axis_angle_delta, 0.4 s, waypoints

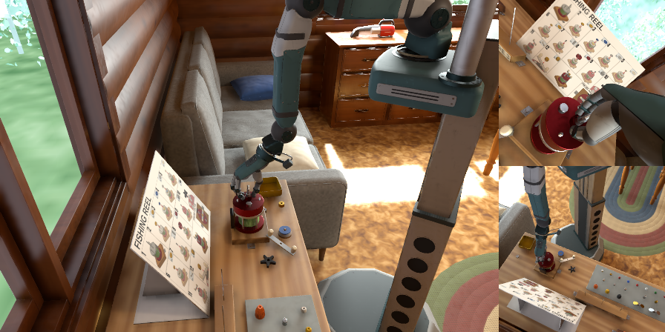R 420 335 134, 0 0 -100, 75 66 0, 18, tips 15 30 123, 21 64 124, 4 63 123. Base. Camera -72 1126 839, 44 -72 -54, -86 -51 -1

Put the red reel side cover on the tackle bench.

position: 0.1 0.1 0.4; rotation: 0.37 -0.90 -0.24 0.2; gripper: 0.3; thumb: 0.2 1.9 -0.6; index: 0.0 -1.3 -0.4; middle: 0.0 -0.5 -0.1
base: 0.0 0.0 0.0
